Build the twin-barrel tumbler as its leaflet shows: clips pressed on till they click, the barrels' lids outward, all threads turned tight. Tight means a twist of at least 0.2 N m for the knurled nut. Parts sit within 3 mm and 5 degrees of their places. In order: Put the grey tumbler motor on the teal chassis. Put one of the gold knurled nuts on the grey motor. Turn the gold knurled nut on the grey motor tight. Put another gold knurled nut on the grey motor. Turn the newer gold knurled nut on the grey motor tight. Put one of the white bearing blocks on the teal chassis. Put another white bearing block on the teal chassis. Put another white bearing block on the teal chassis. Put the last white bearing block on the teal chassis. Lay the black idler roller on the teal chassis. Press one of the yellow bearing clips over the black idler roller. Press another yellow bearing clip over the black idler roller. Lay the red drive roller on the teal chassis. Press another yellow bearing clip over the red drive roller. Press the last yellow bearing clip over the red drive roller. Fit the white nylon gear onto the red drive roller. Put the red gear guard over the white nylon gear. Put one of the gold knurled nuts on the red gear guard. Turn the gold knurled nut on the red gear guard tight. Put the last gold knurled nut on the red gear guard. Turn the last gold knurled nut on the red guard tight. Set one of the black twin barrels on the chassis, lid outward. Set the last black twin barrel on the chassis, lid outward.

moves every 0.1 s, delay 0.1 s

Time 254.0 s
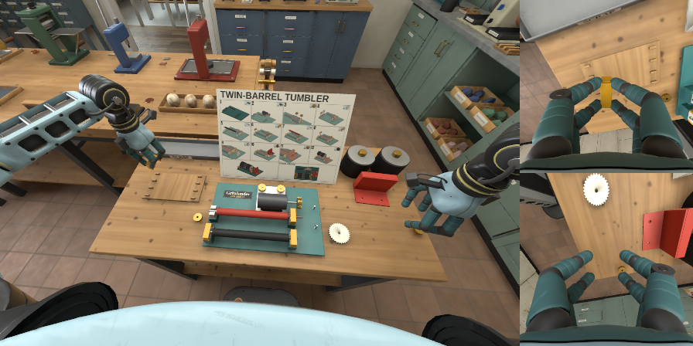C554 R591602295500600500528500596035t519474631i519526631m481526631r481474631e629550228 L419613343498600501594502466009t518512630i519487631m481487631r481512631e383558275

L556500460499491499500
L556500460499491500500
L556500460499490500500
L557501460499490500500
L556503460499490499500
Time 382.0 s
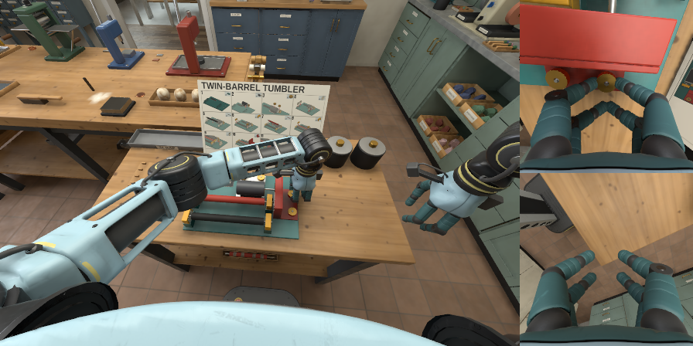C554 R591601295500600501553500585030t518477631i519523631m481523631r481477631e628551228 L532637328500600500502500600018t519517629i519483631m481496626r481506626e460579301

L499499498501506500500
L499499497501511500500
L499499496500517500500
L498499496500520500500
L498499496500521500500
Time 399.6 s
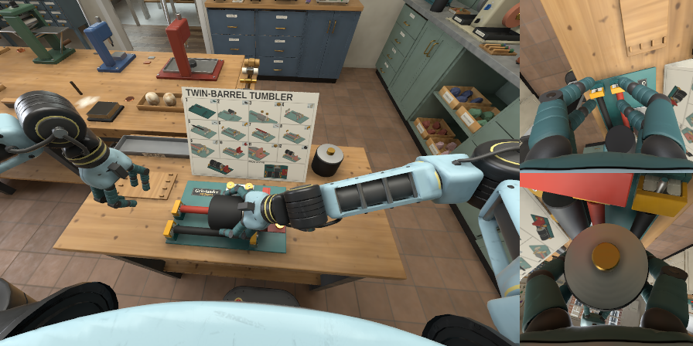C554 R483615301431568523493526404082t519451632i519549632m481548632r481451632e595559292 L422602309500600500534500594030t519523631i519477631m481477631r481523631e374549249

hold
R502499499
hold
hold
R500504498500500501500
R500508498500500502500
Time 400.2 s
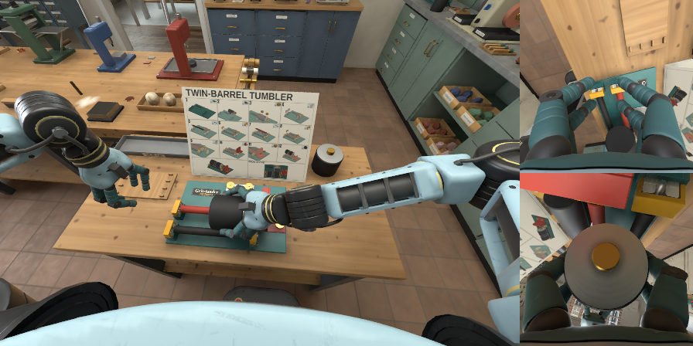C554 R483615301431569523493526404082t519451632i519549632m481548632r481451632e596559291 L422602309500600500534500594030t519523631i519477631m481477631r481523631e374549249

R500511498
R501510498
R501509499500500501500
R501507499
R501505499
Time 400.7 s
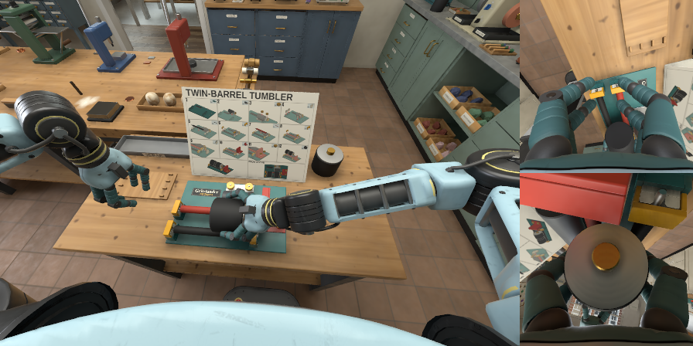C554 R483619301430567523493526404082t519451632i519549632m481548632r481451632e596563290 L422602309500600500534500594030t519523631i519477631m481477631r481523631e374549249

hold
hold
hold
hold
hold
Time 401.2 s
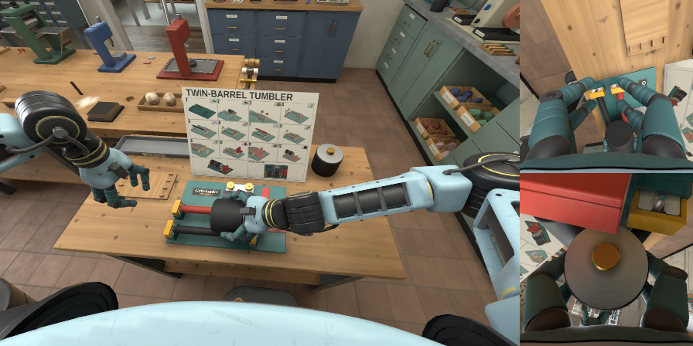C554 R483620301429567523493526404082t519451632i519549632m481548632r481451632e596565290 L422602309500600500534500594030t519523631i519477631m481477631r481523631e374549249

hold
hold
hold
hold
hold
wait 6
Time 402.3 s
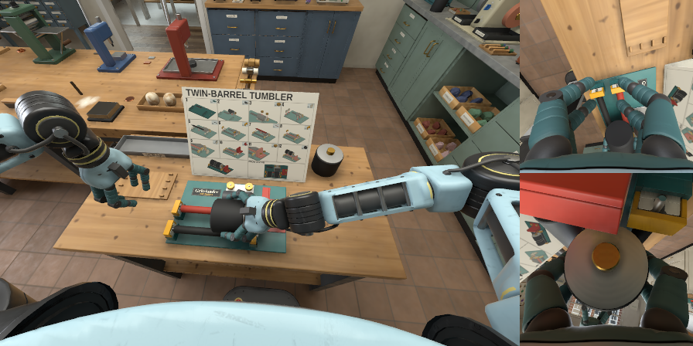C554 R483620301430567523493526404082t519451632i519549632m481548632r481451632e596565290 L422602309500600500534500594030t519523631i519477631m481477631r481523631e374549249

hold
hold
hold
hold
hold
hold
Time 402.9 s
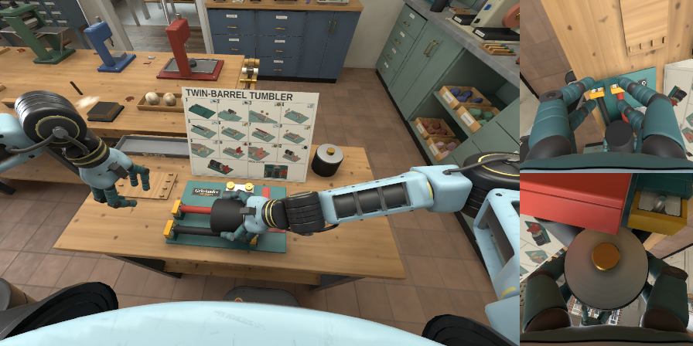C554 R483620301430567523493526404082t519451632i519549632m481548632r481451632e596564290 L422602309500600500534500594030t519523631i519477631m481477631r481523631e374549249

hold
hold
hold
hold
hold
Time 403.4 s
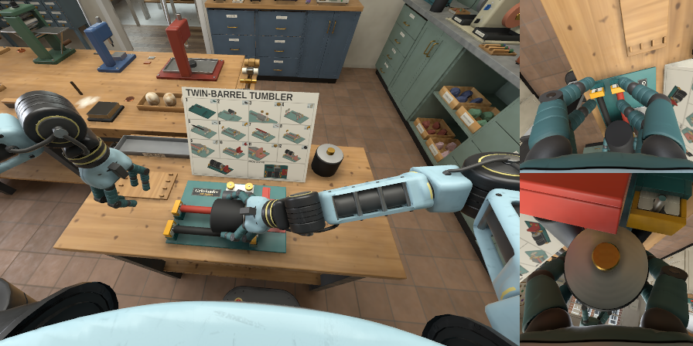C554 R483620301429567523493526404082t519451632i519549632m481548632r481451632e596565290 L422602309500600500534500594030t519523631i519477631m481477631r481523631e374549249

hold
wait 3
Rt500519500i501467497m501465496r501534496
Rt500503500i500494500m500494500r500506500
Rt500498500i500502500m500502500r500498500
Rt500497500i500503500m500503500r500497500
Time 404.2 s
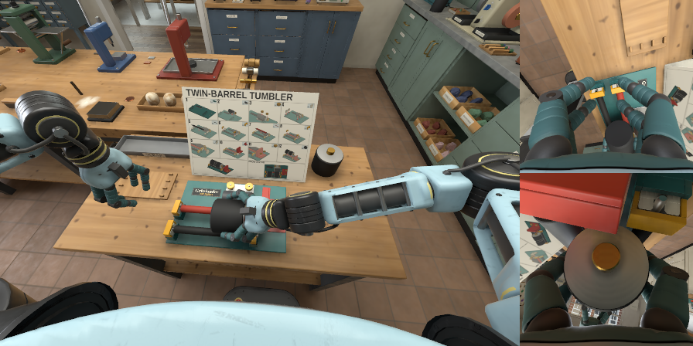C554 R483620301430567523493526404085t519450631i519551631m481550631r481450631e596565290 L422602309500600500534500594030t519523631i519477631m481477631r481523631e374549249

Rt500492501i500506501m500507501r500493501
Rt500491500i500508500m500509500r500490500
Rt500491500i500508500
Rt500497499m500504499r500496499
R501498498i500500499
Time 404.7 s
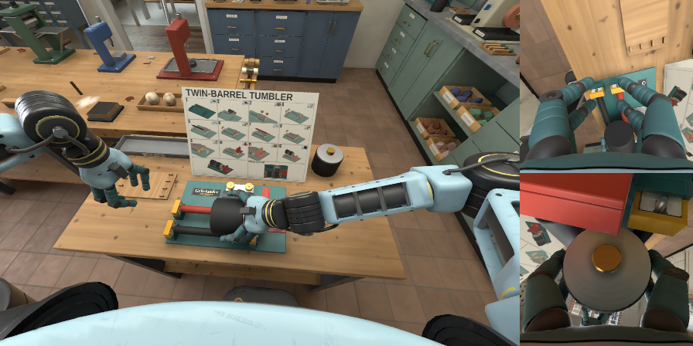C554 R483620301430567523492526404108t519438631i519562631m481560632r481440632e596565290 L422602309500600500534500594030t519523631i519477631m481477631r481523631e374549249

R501492498t500502500i500498500
R501484499e500486503
R501473499i500499500m500499500e500477504
R501465499i500499500
R501460499
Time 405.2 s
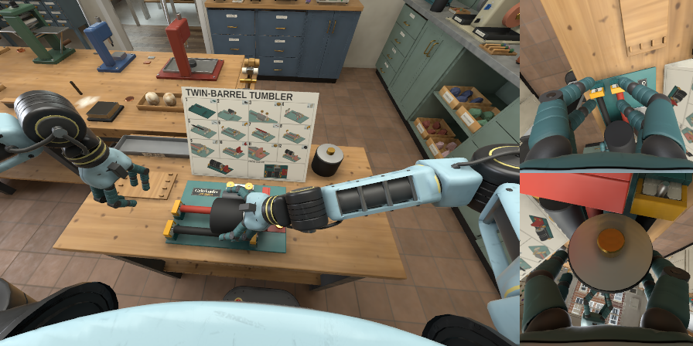C554 R483614301430567523492526404105t519440631i519561631m481560631r481440631e596561291 L422602309500600500534500594030t519523631i519477631m481477631r481523631e374549249

R500461499
R500468499
R501478499e500484500
R501488498e500490500
R501495498e500495499
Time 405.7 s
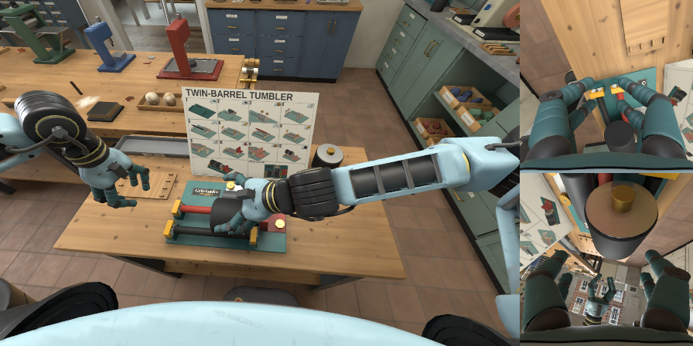C554 R483601301430567523492526404104t519440631i519560631m481560631r481439631e597551291 L422602309500600500534500594030t519523631i519477631m481477631r481523631e374549249

Re499498500
hold
hold
R501499499
hold
B499501505
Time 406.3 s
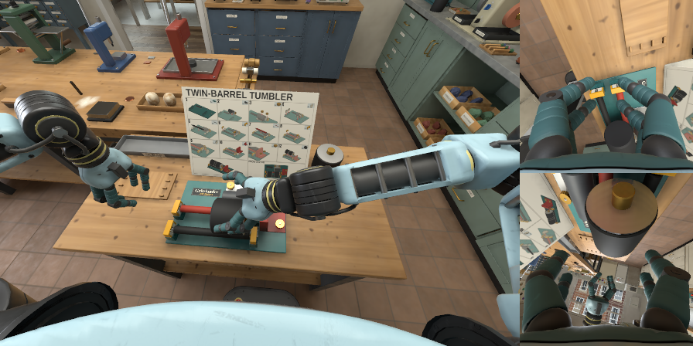C554 R483600301430567523493526404104t519440631i519560631m481560631r481439631e597550291 L422602309500600500534500594030t519523631i519477631m481477631r481523631e374549249

B498503517
B497505531
B496507544
B494509556
B492510565
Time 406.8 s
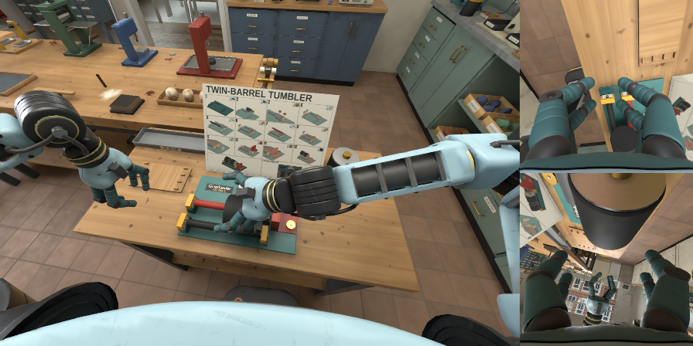C554 R483600301429567523493526404104t519440631i519560631m481560631r481439631e598550289 L422602309500600500534500594030t519523631i519477631m481477631r481523631e375549251

B492511572
B491512576
B491512578
B491512577
B492511572
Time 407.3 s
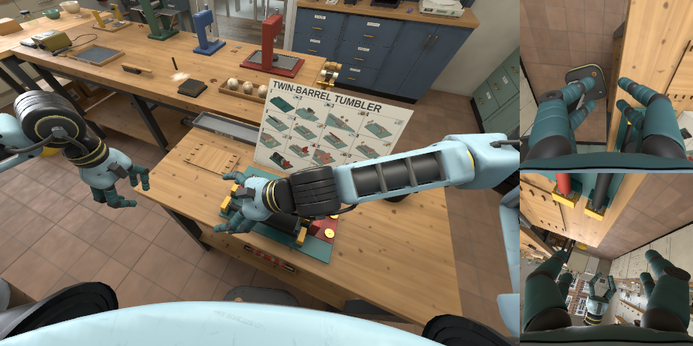C554 R483600301430567523493526404104t519440631i519560631m481560631r481439631e600550289 L422602309500600500534500594030t519523631i519477631m481477631r481523631e376549253

B493510565
B494509555
B495507543
B497505530
B499502516
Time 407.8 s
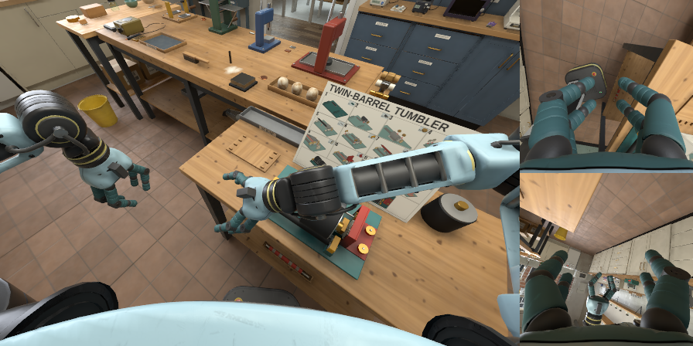C554 R483600301430567523493526404104t519440631i519560631m481560631r481439631e599550290 L422602309500600500534500594030t519523631i519477631m481477631r481523631e376549251

hold
hold
hold
hold
hold
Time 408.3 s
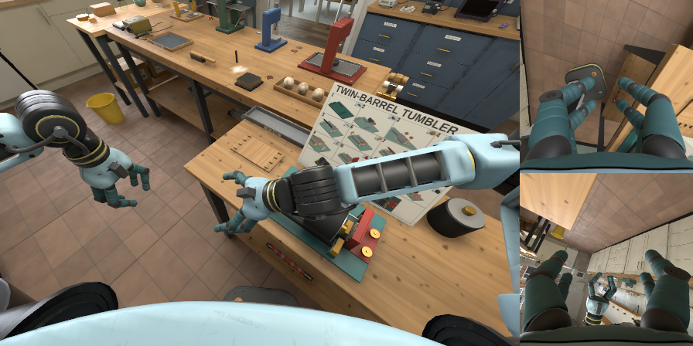C554 R483600301430567523492526404104t519440631i519560631m481560631r481439631e597549291 L422602309500600500534500594030t519523631i519477631m481477631r481523631e374549249

hold
hold
hold
R507494502502499499500
R513488505505497497500m500501500
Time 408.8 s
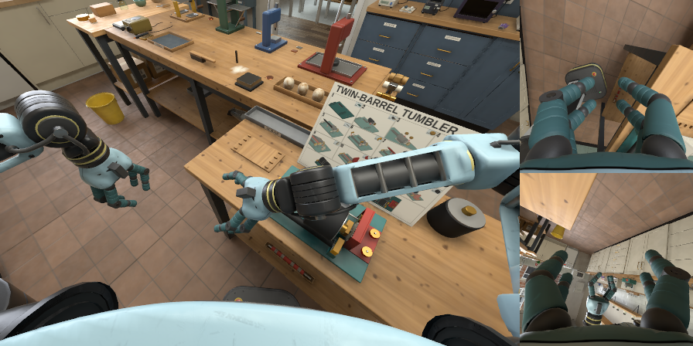C554 R483600301430567523493526404104t519440631i519560631m481560631r481439631e597550291 L422602309500600500534500594030t519523631i519477631m481477631r481523631e374549249

R524479511509495494500
R535472516512493491500t500499500i500501500
R545468519515491489500
R552467520516490488500m500501500r500499500e534469460
R557471520517489487500
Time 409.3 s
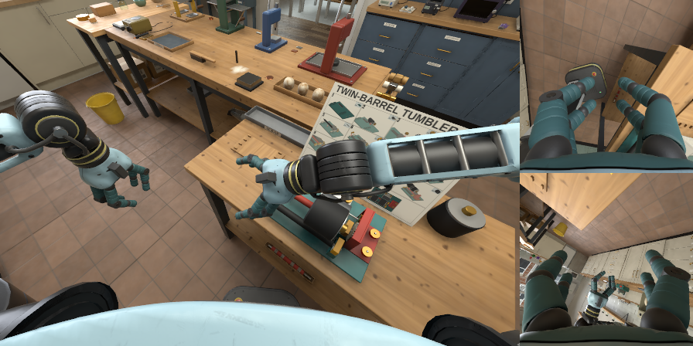C554 R496591307435570528505540409106t519439631i519561631m481561631r481439631e605540284 L422602309500600500534500594030t519523631i519477631m481477631r481523631e374549249

R561475518517489487500t500499500
R564481516516488486500
R566487514515489486500i500501500m500501500
R567492512514489486500
R568496511514489486500r500499500
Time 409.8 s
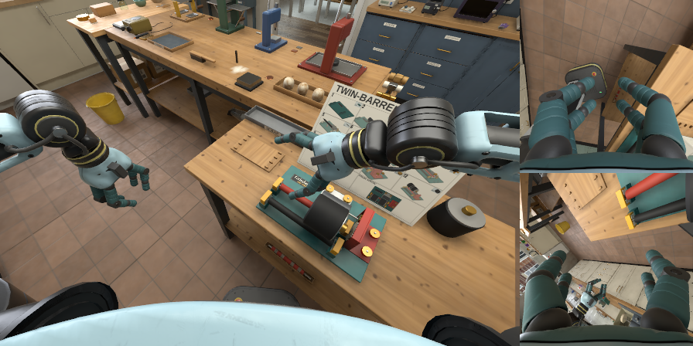C554 R521582315443574535528557423108t519438631i519562631m481562631r481438631e620537264 L422601309500600500534500594030t519523631i519477631m481477631r481523631e374549249

R568499509514489486500
R569500508514490486500t500499500i500501500
R569500506514490486500
R570500505513490485500m500501500r500499500
R570501502513489484500
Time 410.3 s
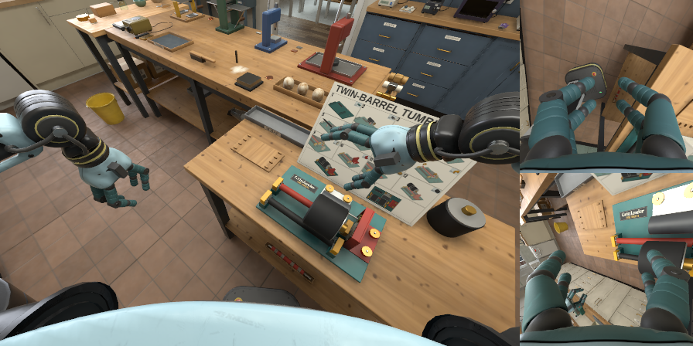C554 R550581320451576543550564442110t519437631i519563631m481562631r481437631e628546242 L422601309500600500534500594030t519523631i519477631m481477631r481523631e374549249

R570501499513489484500
R569501495513489483500e496521458
R569500492512489483500t500499500i500501500m500501500e495522460
R568500489512488482500e492522465
R568501486511488482500r500499500
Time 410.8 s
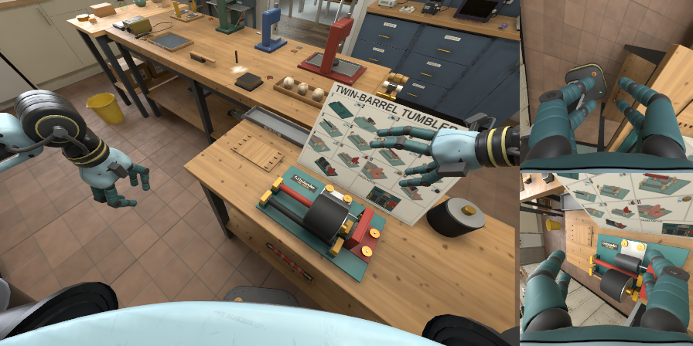C554 R579581319461577550572560464111t519436631i519564631m481564631r481436631e628555224 L422601309500600500534500594030t519523631i519477631m481477631r481523631e374549249

R568501484511488481500
R568501483511489481500t500499500i500501500
R567501482511489481500e488517474
R567502481511488481500m500501500r500499500e488517477
R566507480511488481500e488516480
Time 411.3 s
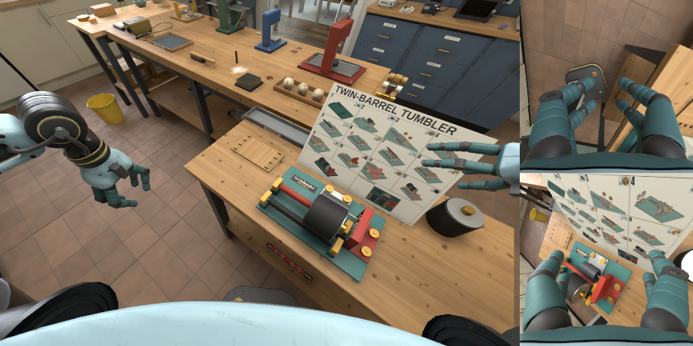C554 R607582313471576558589543488112t519435631i519565631m481564631r481435631e623563210 L422602309500600500534500594030t519523631i519477631m481477631r481523631e374549249

R565513478511489481500e487515480
R561522476510490482500e485515479
R556530474509491482500t500499500i500501500e484516480
R549539473507491484500e483516481
R543545473506492485500e483517483
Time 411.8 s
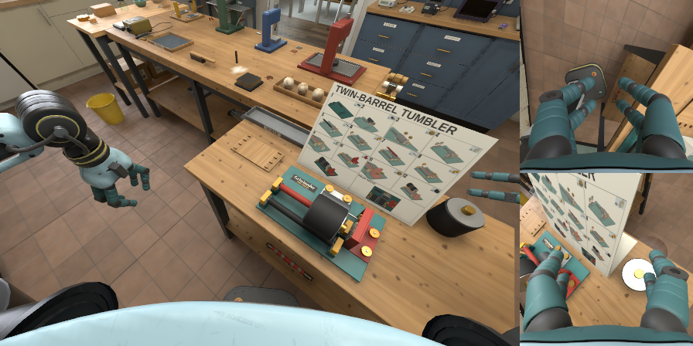C554 R633589305480573565598519508112t519434631i519566631m481565631r481434631e618570201 L422602309500600500534500594030t519523631i519477631m481477631r481523631e374549250

R538547474505493486500e484516486
R533546476505494488500
R523539484503496491500
R513530493502498495500
R505517499
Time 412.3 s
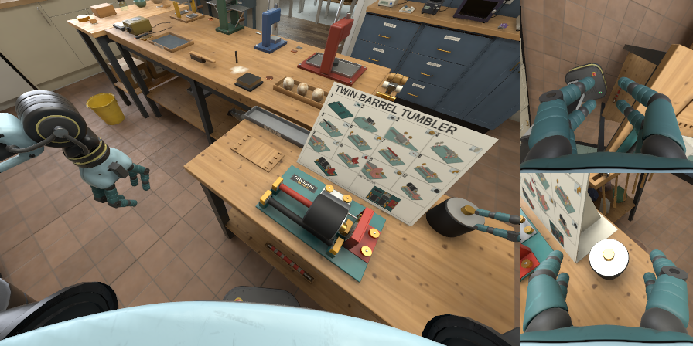C554 R647608296486571569598502518112t519434631i519566631m481565631r481434631e611576196 L422602309500600500534500594030t519523631i519477631m481477631r481523631e374549250

R501508500
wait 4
R500499499
hold
hold
hold
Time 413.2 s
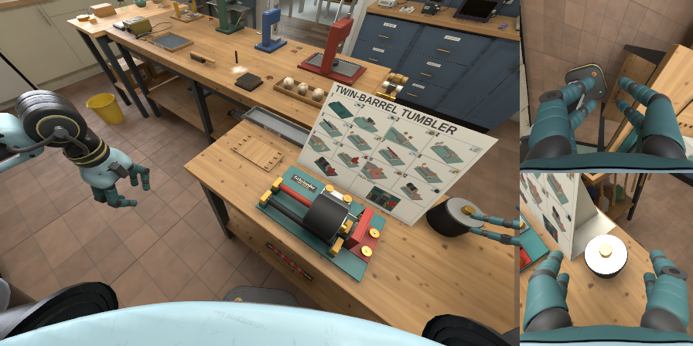C554 R648611296487571570598501518112t519434631i519566631m481565631r481434631e611577196 L422602309500600500534500594030t519523631i519477631m481477631r481523631e374549250

hold
R499499500
R498499500
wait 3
R499507502
R498515506e501504504
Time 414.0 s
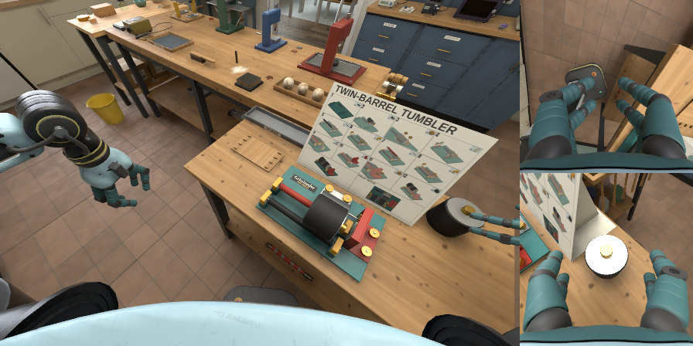C554 R648611296487571570598501518112t519434631i519566631m481565631r481434631e611577196 L422602309500600500534500594030t519523631i519477631m481477631r481523631e374549250

R497525511e502506507
R497530514500500499500e503507509
R497530514e503507510
R497528512
R497526511
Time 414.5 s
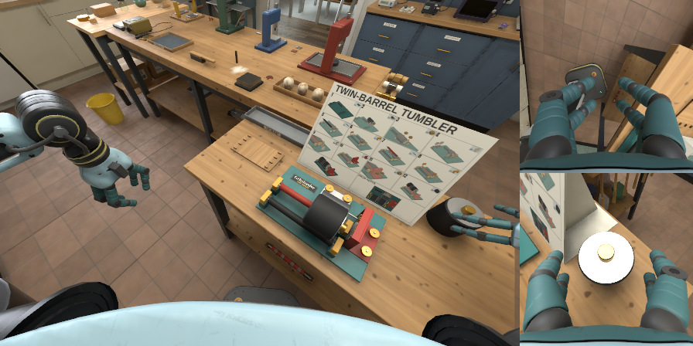C554 R647621301487571569598500519112t519434631i519566631m481565631r481434631e612579199 L422601309500600500534500594030t519523631i519477631m481477631r481523631e374549250

R497525511
R497522510
R498520509
R498513505
hold
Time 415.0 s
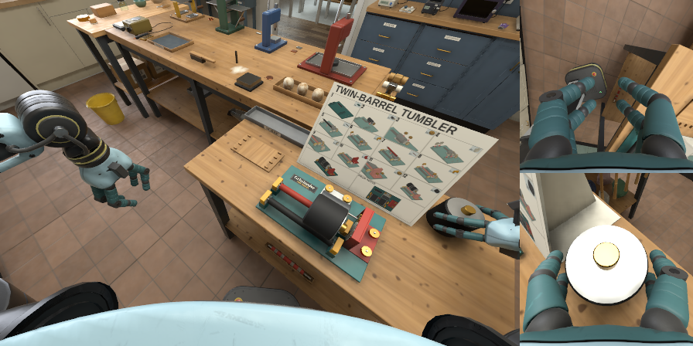C554 R646632306487571569598500519112t519434631i519566631m481565631r481434631e614581203 L422602309500600500534500594030t519523631i519477631m481477631r481523631e374549249

hold
hold
Rt500505500i500494500m500494500r500506500
hold
Rt500505500i500494500
Rt500505500i500494500m500495500r500505500
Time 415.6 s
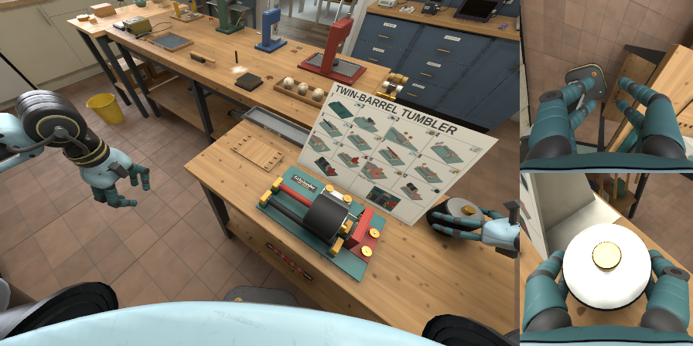C554 R646632306487571569598500518106t519439631i519561631m481560631r481440631e614581203 L422602309500600500534500594030t519523631i519477631m481477631r481523631e374549250

Rt500505500i500494500m500495500r500505500
Rt500505500i500494500m500495500r500505500
Rt500505500i500499500m500495500r500505500
Rt500505500m500495500r500505500
Rt500499500m500495500r500505500
R500499499m500501500r500505500
Rt500507501i500489502m500490501r500509501
Rt500523501i500467501m500468500r500531499
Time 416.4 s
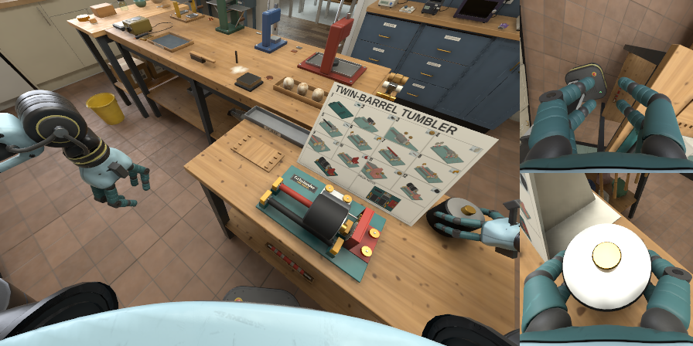C554 R646632306487571569598500518097t519444631i519557631m481554631r481448631e614581203 L422602309500600500534500594030t519523631i519477631m481477631r481523631e374549250

Rt500536497i500448493m500448491r500550491
Rt500538496i500444489m500443487r500557486
R500498500
R500492500t500534496
R500484500e499499498
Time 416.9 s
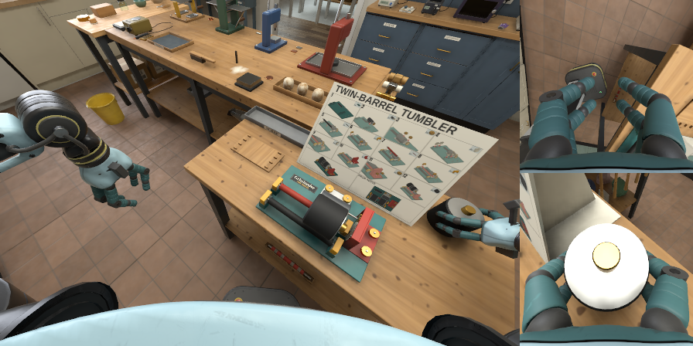C554 R646632306487571569598500518082t519451631i519549632m481549632r481452632e614581203 L422602309500600500534500594030t519523631i519477631m481477631r481523631e374549250

R499472499e500496496
R499463498e501494496
R499462498
R499468499
R499480499
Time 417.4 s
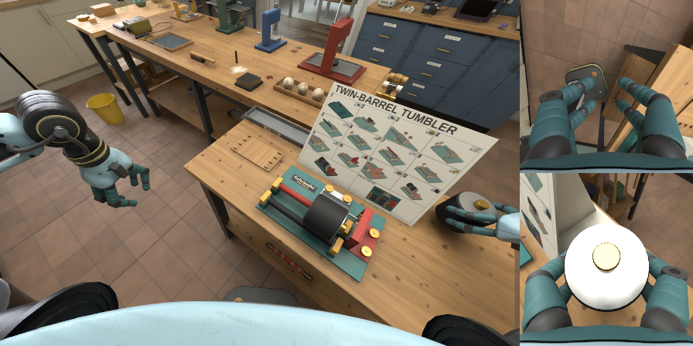C554 R646622306487571569598500518081t519452631i519549632m481549632r481452632e614579202 L422602309500600500534500594030t519523631i519477631m481477631r481523631e374549249

hold
hold
hold
R497490499
R494480500499500498500
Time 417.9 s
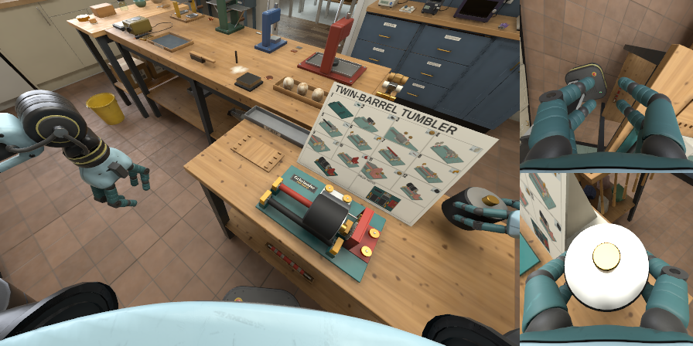C554 R646617306487571569598500518081t519452631i519549632m481549632r481452632e615577202 L422601309500600500534500594030t519523631i519477631m481477631r481523631e374549249

R490464500497499497500e503491498
R487451501496499495500e505488500
R485440501495499494500e507486502
R483434501495499494500e510484507
R482431501494499494500e513483512
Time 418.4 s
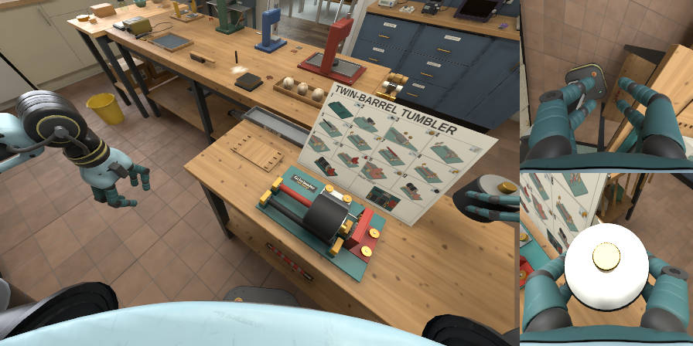C554 R642601307491575566598495519081t519452631i519549632m481549632r481452632e616574201 L422602309500600500534500594030t519523631i519477631m481477631r481523631e374549249

R482430502494498494500e515482517
R480430502494498493500e516480521
R476431503493498492500e517478526
R468436503492498491500
R458442504489497489500
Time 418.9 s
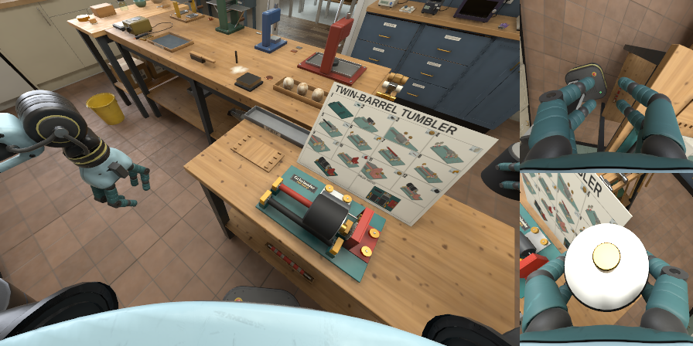C554 R634572307497581558597487522081t519452631i519549632m481549632r481452632e622566208 L422602309500600500534500594030t519523631i519477631m481477631r481523631e374549249

R448453506487496487500
R439463507485496486500
R433476508485496485500
R429486508484496485500
R428493508483495485500
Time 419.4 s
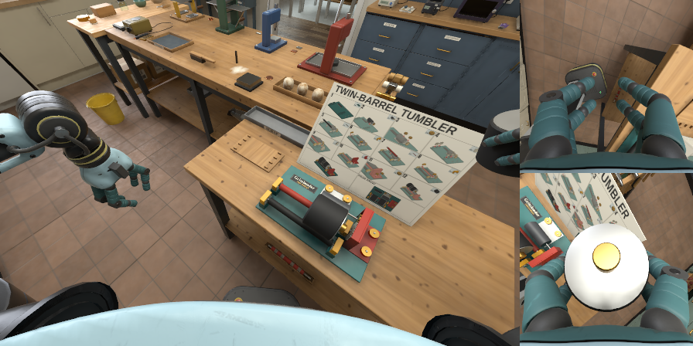C554 R611556310512590542592474531081t519452631i519549632m481549632r481452632e628551226 L422602309500600500534500594030t519523631i519477631m481477631r481523631e374549249

R428497508482495485500e488455570
R428498508482495485500
R428498508482495485500e467448570
R427498507482495485500e455444566
R428499507481495486500e443442560
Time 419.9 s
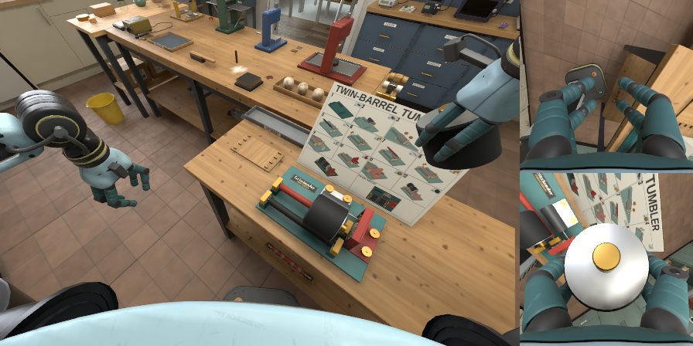C554 R582556313530593519582464545081t519452631i519549632m481549632r481452632e623533254 L422602309500600500534500594030t519523631i519477631m481477631r481523631e374549249

R428499507480496486500e432445555
R429501507480496486500e422452549
R430506507480496486500e416464544
R432514507480495487500e412475538
R436526507482496488500e412486531
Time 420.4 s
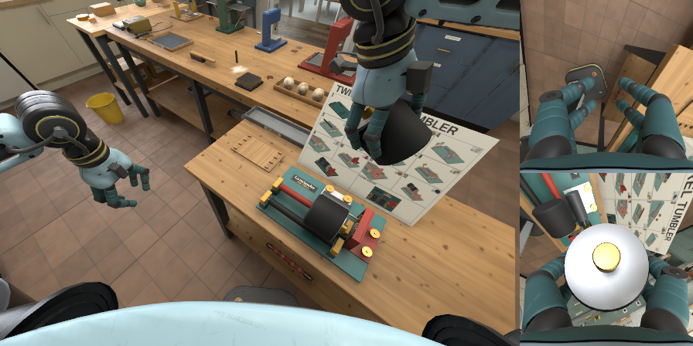C554 R553557316549587494571464561081t519452631i519549632m481549632r481452632e595511277 L422602309500600500534500594030t519523631i519477631m481477631r481523631e374548249

R443538506484496490500e414494524
R454549504487497491500e423504518
R464557503489497493500e437517518
R474562503492498495500e452529520
R479566502493498497500e462538521
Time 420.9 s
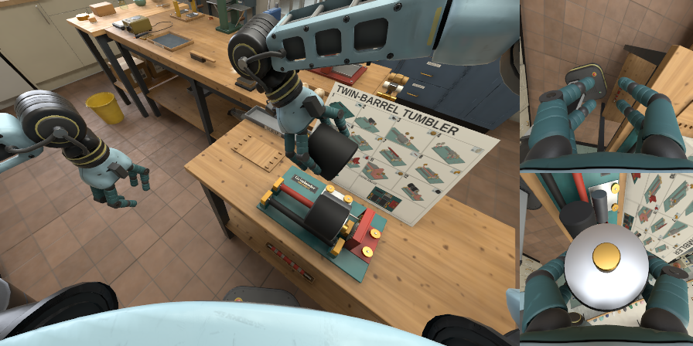C554 R532575318562575478563469571081t519452631i519549632m481549632r481452632e561510288 L422602309500600500534500594030t519523631i519477631m481477631r481523631e375549249

R482567502494499497500e470547522
R483567501494499498500e471552520
R483564501495499498500e470553516
R485560501495499498500
R489549500497499498500
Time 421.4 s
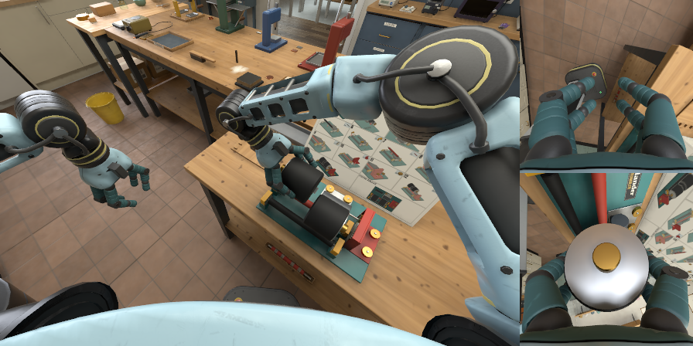C554 R524603319566570472560473575081t519452631i519549632m481549632r481452632e547529296 L422602309500600500534500594030t519523631i519477631m481477631r481523631e374549249

R494536499e489537505
R498520499
hold
hold
hold
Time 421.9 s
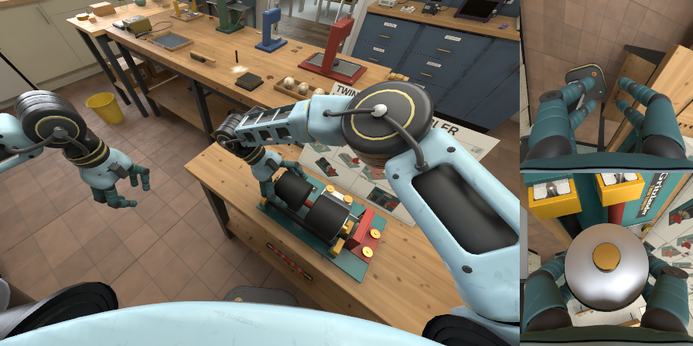C554 R521615319567568471560474576081t519452631i519549632m481549632r481452632e542542298 L422602309500600500534500594030t519523631i519477631m481477631r481523631e375549249

hold
R501499499
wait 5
R501498498
R502499498
hold
hold
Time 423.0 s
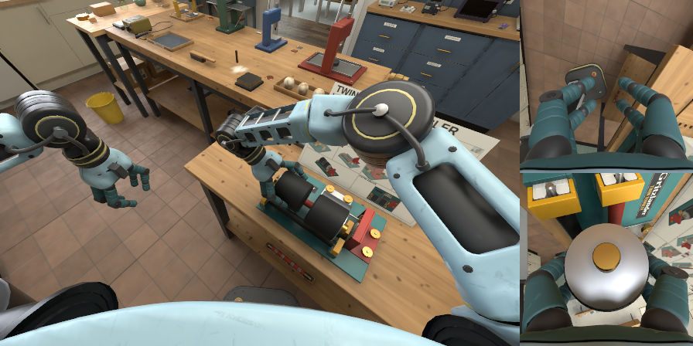C554 R522615319567568471560474576081t519452631i519549632m481549632r481452632e543542298 L422602309500600500534500594030t519523631i519477631m481477631r481523631e375549249

hold
R501503498
R501507497
R501510497
R501510498
R501509498
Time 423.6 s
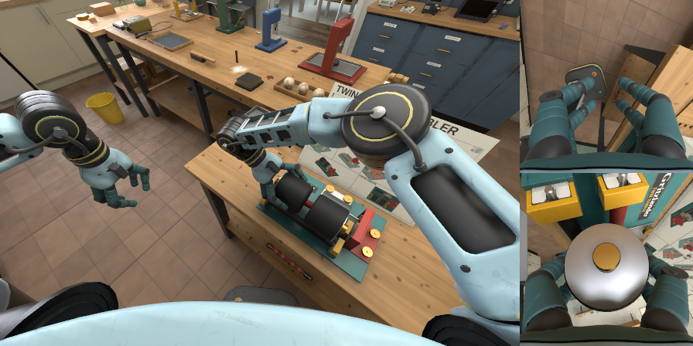C554 R522617319567568471560474576081t519452631i519549632m481549632r481452632e543543299 L422602309500600500534500594030t519523631i519477631m481477631r481523631e375549249

R501507499
hold
R501501499
hold
hold
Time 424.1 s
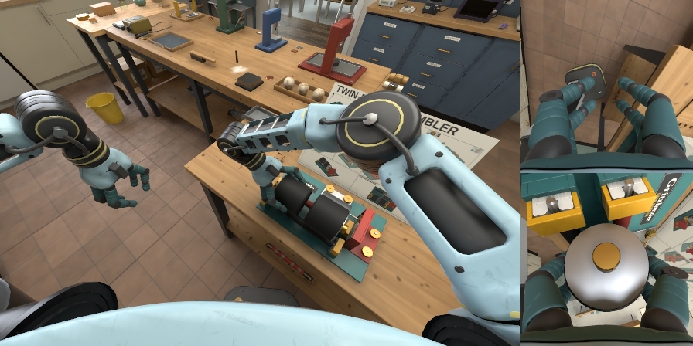C554 R522620319567568471559474576081t519452631i519549632m481549632r481452632e542546299 L422602309500600500534500594030t519523631i519477631m481477631r481523631e375549249

hold
hold
hold
hold
hold
Rt499535496i501449489m501447486r501554485
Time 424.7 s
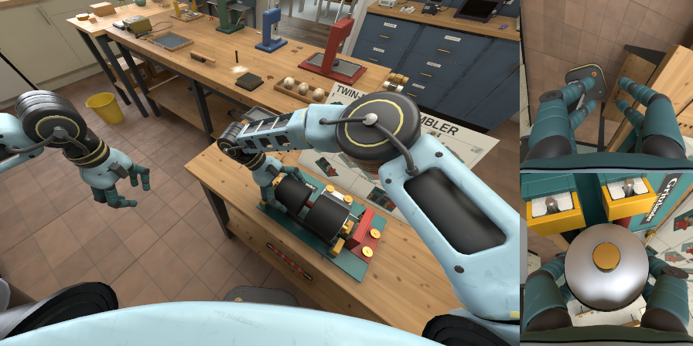C554 R522620319567568471560474576081t519452631i519549632m481549632r481452632e542546299 L422602309500600500534500594030t519523631i519477631m481477631r481523631e375549249

hold
hold
hold
hold
hold
hold
